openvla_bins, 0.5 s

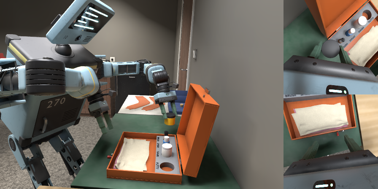R -148 148 810, 37 93 -2, -9 1 -100, 85. L 145 108 954, 23 95 -20, -88 11 -47, 53. Base. Camera 476, 2 -97 -25

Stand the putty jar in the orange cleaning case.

128 128 128 128 128 128 197 107 126 38 128 102 120 114 128 128 128
